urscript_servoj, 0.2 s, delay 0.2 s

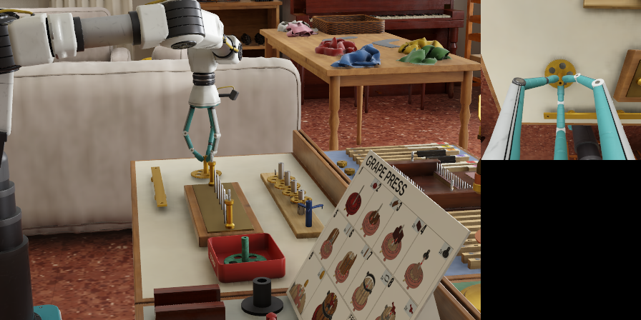R joints 103 7 -112 72 -77 72 10, 571 99 55, 0 0 -100, -60 -80 0, 9, tips 0 -11 199, 8 5 200, -10 6 199. Torso joints 256. Camera 84 -1964 616, 26 93 -26, 96 -28 -2
servoj([1.8042, 0.1153, -1.9601, 1.2650, -1.3477, 1.2499, 0.1706])
rq_move(242)
set_thumb([0.000, -0.011, 0.199])
set_index([0.008, 0.005, 0.200])
set_middle([-0.010, 0.006, 0.199])
set_torso([0.256])

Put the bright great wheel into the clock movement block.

servoj([1.8657, 0.1300, -1.9233, 1.2870, -1.3113, 1.3084, 0.1712])
rq_move(255)
set_thumb([0.000, -0.003, 0.196])
set_index([-0.001, -0.002, 0.196])
set_middle([0.000, 0.001, 0.195])
